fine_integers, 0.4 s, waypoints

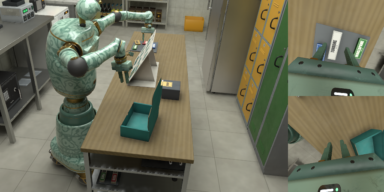R 417 -255 145, 17 0 -99, 92 -35 16, 26. L 451 622 74, 1 -24 -97, -100 -3 -1, 58. Base. Camera 665 -1565 858, -9 85 -52, 99 12 4
41711,-25485,14483,24956,17325,2094,2629,45145,62235,7444,21236,-20672,2689,5816,0,0,0

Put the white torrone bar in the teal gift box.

41736,-25462,14453,24962,17327,2082,2629,45468,61365,2170,21018,-20933,2691,4416,23,21,-1
